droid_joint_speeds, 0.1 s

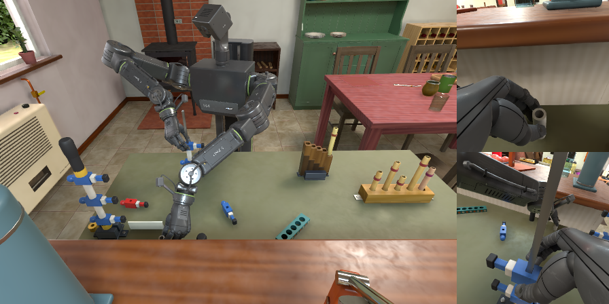R joints 128 36 -126 124 71 -28 97, 454 0 154, -15 47 -87, 96 28 -1, 34, tips 13 16 105, 20 63 106, 6 62 105, -8 34 52, -18 33 48. L joints 91 8 -119 45 66 -36 113, 778 75 41, 37 -46 -81, -78 -63 0, 11, tips 12 -27 105, 21 -51 106, 6 -51 105, -8 -34 52, -18 -33 47. Torso joints 608. Base. Camera 1107 402 643, -77 -28 -58, -33 94 -3

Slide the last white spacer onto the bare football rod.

[0.14, 0.37, 0.12, -0.06, 0.87, -0.16, -0.97, 0.42, 0.000, 0.000, 0.000, 0.000, 0.000, 0.000, 0.000, 0.000, 0.000, 0.000, 0.000, 0.000, 0.000, 0.000, 0.000, 0.45, 0.44, -0.01, 0.96, -0.12, -0.14, 0.16, 1.00, 0.009, -0.004, -0.002, 0.000, 0.000, 0.000, 0.000, 0.000, 0.000, 0.000, 0.000, -0.009, 0.004, -0.006, -0.014, -0.001, 0.000, 0.000, 0.00]
